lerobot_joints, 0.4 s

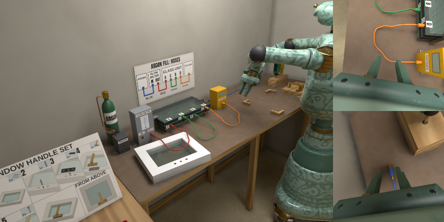R joints 89 27 -117 52 -132 99 -66, 572 -389 74, -8 -52 -85, -92 36 -13, 38. L joints 108 34 -120 115 -142 109 -69, 447 241 163, 22 45 -87, 91 -42 1, 38. Torso joints 402. Base. Camera -99 1620 749, 60 -68 -43, -77 -63 -9
{"right_j1.pos": 88.7, "right_j2.pos": 26.5, "right_j3.pos": -117.1, "right_j4.pos": 51.7, "right_j5.pos": -131.8, "right_j6.pos": 99.1, "right_j7.pos": -66.2, "right_grip.pos": 34, "left_j1.pos": 107.9, "left_j2.pos": 34.2, "left_j3.pos": -119.8, "left_j4.pos": 114.6, "left_j5.pos": -141.8, "left_j6.pos": 109.1, "left_j7.pos": -68.7, "left_grip.pos": 35, "t1.pos": 402.4, "forward.pos": 0.0, "left.pos": 0.0, "turn_left.pos": 0.0}

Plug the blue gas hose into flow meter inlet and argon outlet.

{"right_j1.pos": 82.9, "right_j2.pos": 23.0, "right_j3.pos": -115.8, "right_j4.pos": 43.6, "right_j5.pos": -131.1, "right_j6.pos": 94.2, "right_j7.pos": -66.4, "right_grip.pos": 34, "left_j1.pos": 107.9, "left_j2.pos": 34.2, "left_j3.pos": -119.8, "left_j4.pos": 114.7, "left_j5.pos": -141.8, "left_j6.pos": 109.1, "left_j7.pos": -68.7, "left_grip.pos": 35, "t1.pos": 402.3, "forward.pos": 0.0, "left.pos": -0.2, "turn_left.pos": 0.0}
